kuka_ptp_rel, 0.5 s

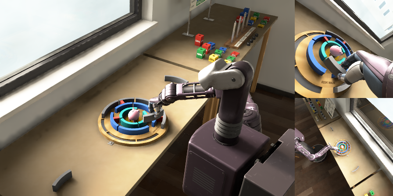R joints 71 60 -89 91 47 -51 63, 567 -317 902, 2 2 -100, 97 -25 2, 9, tips 13 27 104, 20 49 105, 6 49 105, -8 33 53, -16 29 50. Torso joints 695. Base. Camera -242 635 1847, 55 -61 -56, -73 -68 3

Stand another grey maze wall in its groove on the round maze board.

PTP_REL {A1 -0.03, A2 0.08, A3 0.00, A4 -0.06, A5 0.08, A6 0.15, A7 -0.10}
GRIP(0.0)
SET_base({forward -12.6, left 89.6, turn_left -2.93})
